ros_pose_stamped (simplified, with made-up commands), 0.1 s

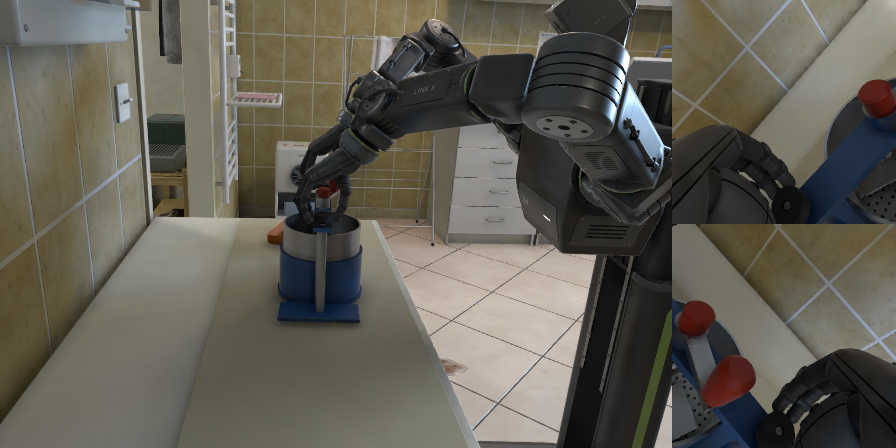R 535 -59 999, 0 -2 -100, 98 19 0, 34, tips 13 16 104, 18 62 105, 3 62 105, -11 63 102, -23 64 92. L 534 140 998, -2 0 -100, -99 13 2, 31, tips 13 -18 104, 18 -61 105, 3 -62 105, -11 -61 103, -24 -63 92. Base. Camera 538 997 1275, -3 -95 -32, -100 1 4
right_pose: {position: {x: 0.5352, y: -0.0587, z: 0.9986}, orientation: {x: 0.637, y: 0.771, z: -0.007, w: 0.006}}
right_gripper: {position: 0.0339}
right_thumb: {thumb_x: 0.0128, thumb_y: 0.0157, thumb_z: 0.1043}
right_index: {index_x: 0.0182, index_y: 0.0620, index_z: 0.1054}
right_middle: {middle_x: 0.0034, middle_y: 0.0624, middle_z: 0.1046}
right_ring: {ring_x: -0.0109, ring_y: 0.0627, ring_z: 0.1022}
right_little: {little_x: -0.0231, little_y: 0.0643, little_z: 0.0915}
left_pose: {position: {x: 0.5335, y: 0.1398, z: 0.9978}, orientation: {x: 0.661, y: -0.750, z: -0.005, w: 0.008}}
left_gripper: {position: 0.0305}
left_thumb: {thumb_x: 0.0135, thumb_y: -0.0183, thumb_z: 0.1041}
left_index: {index_x: 0.0179, index_y: -0.0613, index_z: 0.1048}
left_middle: {middle_x: 0.0031, middle_y: -0.0615, middle_z: 0.1045}
left_ring: {ring_x: -0.0107, ring_y: -0.0606, ring_z: 0.1025}
left_little: {little_x: -0.0235, little_y: -0.0629, little_z: 0.0917}
base: {forward: 0.0000, left: 0.0000, turn_left: 0.000}

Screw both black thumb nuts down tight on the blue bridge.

right_pose: {position: {x: 0.5362, y: -0.0590, z: 0.9988}, orientation: {x: 0.363, y: 0.932, z: -0.005, w: 0.007}}
right_gripper: {position: 0.0336}
right_thumb: {thumb_x: 0.0125, thumb_y: 0.0154, thumb_z: 0.1048}
right_index: {index_x: 0.0182, index_y: 0.0621, index_z: 0.1053}
right_middle: {middle_x: 0.0034, middle_y: 0.0626, middle_z: 0.1056}
right_little: {little_x: -0.0231, little_y: 0.0645, little_z: 0.0915}
left_pose: {position: {x: 0.5361, y: 0.1399, z: 0.9989}, orientation: {x: 0.863, y: -0.505, z: 0.002, w: 0.001}}
left_gripper: {position: 0.0328}
left_thumb: {thumb_x: 0.0125, thumb_y: -0.0165, thumb_z: 0.1041}
left_index: {index_x: 0.0179, index_y: -0.0615, index_z: 0.1049}
left_middle: {middle_x: 0.0031, middle_y: -0.0624, middle_z: 0.1045}
left_ring: {ring_x: -0.0107, ring_y: -0.0639, ring_z: 0.1025}
left_little: {little_x: -0.0235, little_y: -0.0649, little_z: 0.0916}
base: {forward: -0.0001, left: 0.0000, turn_left: 0.000}
